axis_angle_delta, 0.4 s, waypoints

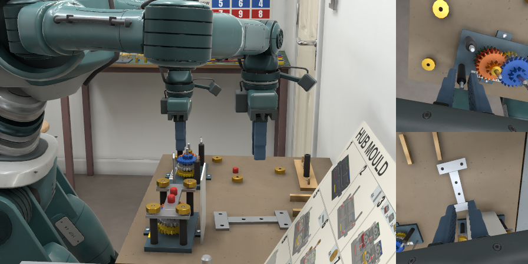R 428 -189 151, 0 0 -100, -5 -100 0, 20. L 296 140 64, 1 0 -100, -15 -99 0, 20. Base. Camera 248 -1188 485, 6 96 -28, 100 -7 -1

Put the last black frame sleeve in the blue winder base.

right position: 0.0 0.1 0.0
left position: 3.7 -1.3 5.6; rotation: 0.58 0.61 0.53 0.4; gripper: 3.0
base: 0.0 0.0 0.0
